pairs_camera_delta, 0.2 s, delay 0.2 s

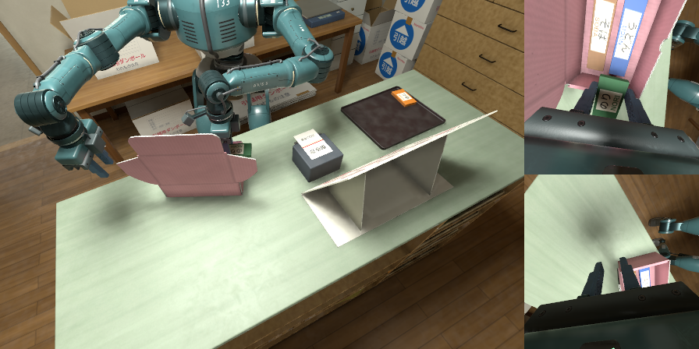R -404 -19 676, 6 51 86, 0 -86 51, 30. L -100 -79 781, 6 60 80, 0 -80 60, 49. Base. Camera 695, -6 -60 -80

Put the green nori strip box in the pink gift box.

R: position x=+0 y=+0 z=+0 | L: position x=-102 y=+12 z=-2 rotation rx=-1.1 ry=-0.1 rz=+0.2 grip=-3 | base forward=+0 left=+0 turn_left=+0.0
